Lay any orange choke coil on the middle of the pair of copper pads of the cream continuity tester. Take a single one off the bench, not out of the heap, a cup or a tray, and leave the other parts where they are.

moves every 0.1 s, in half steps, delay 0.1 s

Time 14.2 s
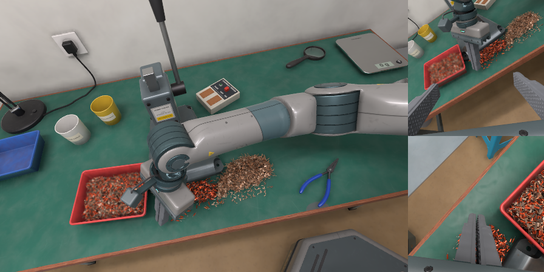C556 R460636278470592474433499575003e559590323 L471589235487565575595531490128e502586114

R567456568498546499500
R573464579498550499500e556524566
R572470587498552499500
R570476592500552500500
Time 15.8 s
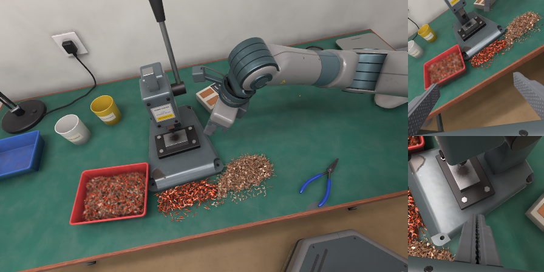C556 R491624338463592514536500593003e590595356 L471589235487565575595531490128e502586113

R517498620500552500500
R515502619502554501500e507468522
R513502618502552501500e503466520
R511502609502548501500e498466516
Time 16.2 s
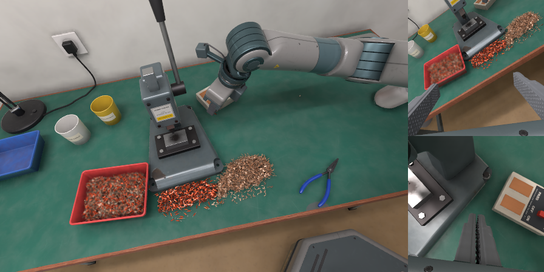C556 R494624357469592523561501579003e593591360 L471589235487565575595531490128e502586113

R509502595500542500500
R507500577500536500500
R505500560502528501500
R505500538502518501500
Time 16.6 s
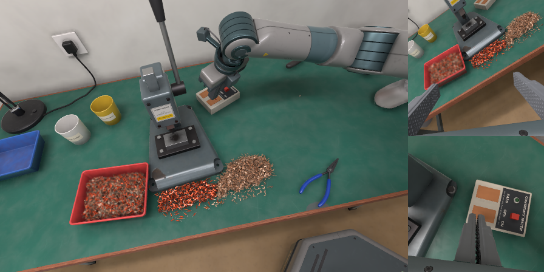C556 R495625373476592530578500562003e593586362 L471589235487565575595531490128e502586113

hold
R503498510
hold
hold
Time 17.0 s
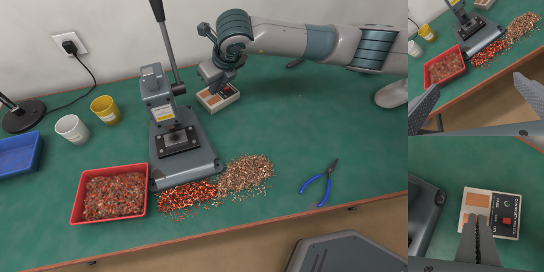C556 R495625378478592533583500556003e592585362 L471589235487565575595531490128e502586113

hold
R496502509
R491506518
R483514528
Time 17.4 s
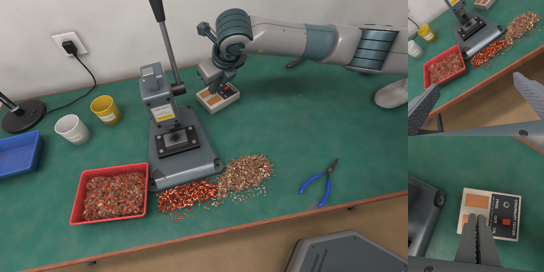C556 R495625379478592533583500556003e592585362 L471589235487565575595531490128e502586113

R479522533
R480532531
R485538522
R491538514
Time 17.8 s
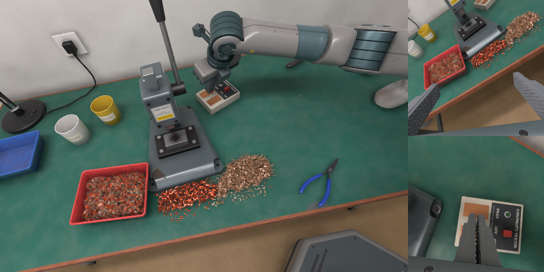C556 R491629383478592532583500556003e590584361 L471589235487565575595531490128e502586113

R497534507
R500524504
R502514501
R502506501
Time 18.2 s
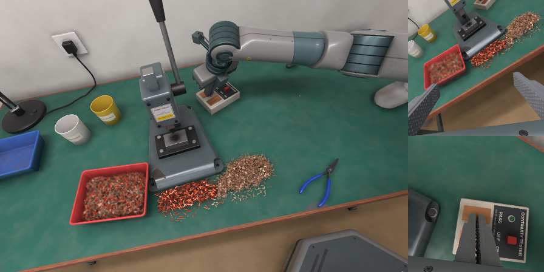C556 R490634385478592533583500556003e589586359 L471589235487565575595531490128e502586113

hold
hold
hold
R504500500500500500510
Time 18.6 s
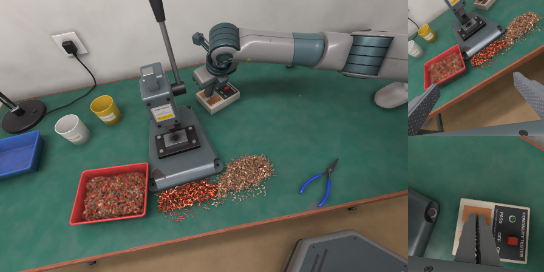C556 R490635385478592533583500556003e589587359 L471589235487565575595531490128e502586113

R503500499500500500509
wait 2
R503494499
R504486500
R506470496
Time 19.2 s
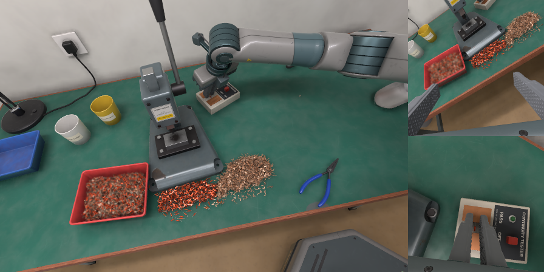C556 R490635384478592533583500556012e589587359 L471589235487565575595531490128e502586113

R509454493
R516440480499500502511
R525432467
R534430455500500500522
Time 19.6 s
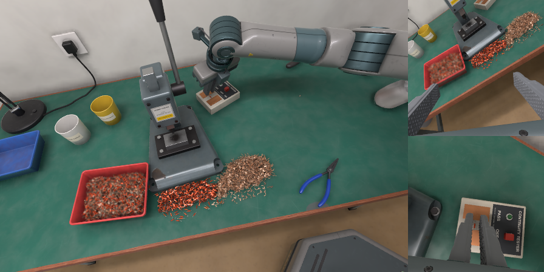C556 R491630383478592533583500556012e590585360 L471589235487565575595531490128e502586113

R539436446e516472521
R539448448498500499511e516474521
R535462453e515476518
R526474465e510478514
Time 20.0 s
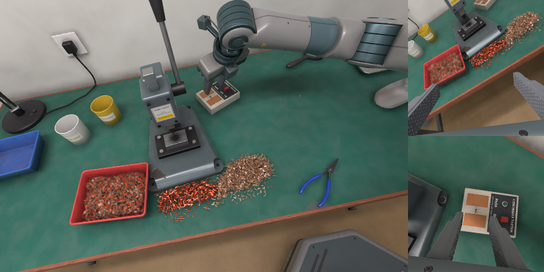C556 R496619376478592533583500556045e593582364 L471589235487565575595531490128e502586113

R518486479
hold
R506496496
hold
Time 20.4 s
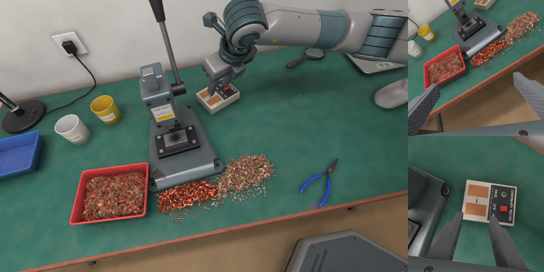C556 R500617371478592532583500556045e594579366 L471589235487565575595531490128e502586113

hold
hold
hold
hold
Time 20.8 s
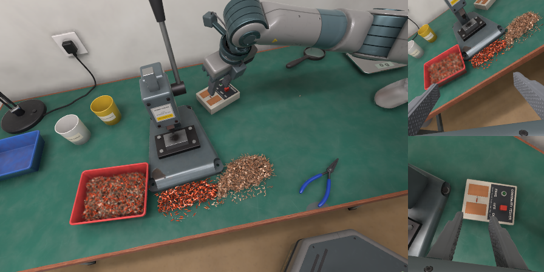C556 R500616371478592532583500556045e594579366 L471589235487565575595531490128e502586113

hold
hold
hold
hold
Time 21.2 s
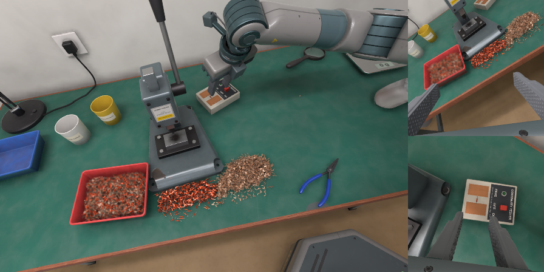C556 R500616371478592532583500556045e594579366 L471589235487565575595531490128e502586113

done
